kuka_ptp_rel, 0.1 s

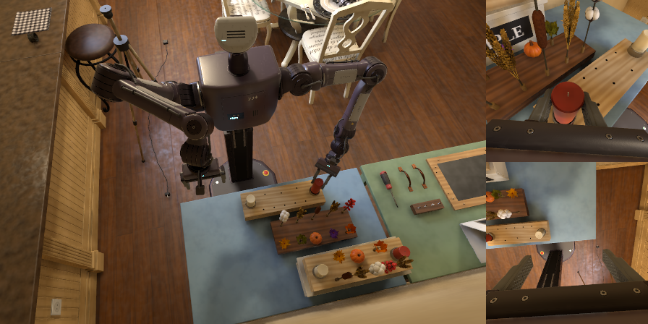R joints 160 35 -131 115 -75 51 156, 403 -184 576, 0 0 -100, 0 -100 0, 110. L joints 22 91 -90 109 16 16 -129, 337 319 166, 54 -55 -64, -71 -70 0, 43. Torso joints 908. Base. Camera 816 -113 1486, -45 7 -89, 19 98 -3

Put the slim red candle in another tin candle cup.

L: PTP_REL {A1 -0.29, A2 -1.15, A3 -0.13, A4 -1.12, A5 0.37, A6 0.01, A7 -0.13}
L: GRIP(36.8)
